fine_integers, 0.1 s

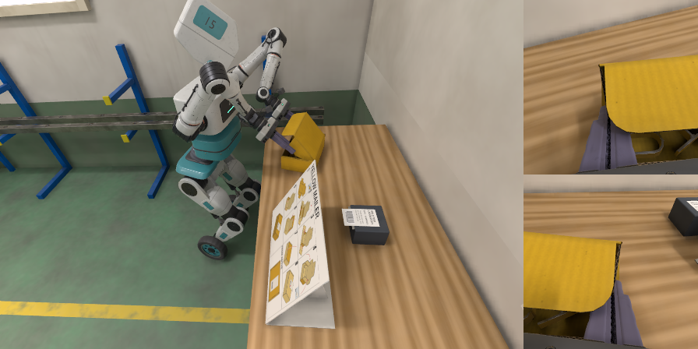R 463 -89 110, 80 -4 -60, -7 -100 -3, 2. L 469 119 108, 82 -1 -57, 1 -100 3, 2. Base. Camera 700 -1043 820, -29 70 -65, 94 33 -7
46323,-8898,10973,28001,-1124,14081,214,46936,11928,10836,27621,352,14382,173,0,0,0

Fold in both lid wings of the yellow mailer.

46082,-9002,9647,28473,-996,13132,27,46666,12016,9605,28314,221,13217,0,-6,-2,-2
